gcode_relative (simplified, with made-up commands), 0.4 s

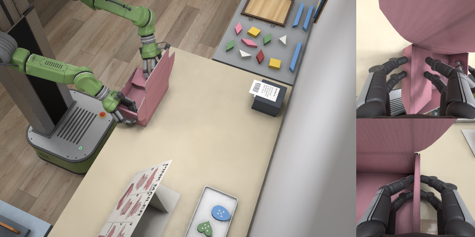R 547 -120 33, 76 3 -65, 3 -100 0, 5, tips 19 -6 144, 18 14 144, -18 13 144, -18 -8 142. L 553 89 70, 40 -41 -82, -2 -90 44, 35, tips 18 27 146, 18 -24 145, -18 -28 145, -18 27 146. Base. Camera 971 -721 1179, -19 50 -85, 92 39 2

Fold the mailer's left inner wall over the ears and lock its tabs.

T1 G91 G1 X0.0 Y0.0 Z0.0 A0.0 B0.0 C0.0 S0.0
T2 G91 G1 X-0.3 Y1.5 Z-11.5 A-3.1 B0.2 C0.4 S48.0
T2 M100 (middle) 0.0 0.3 -0.2
T2 M100 (ring) 0.0 2.0 -0.4
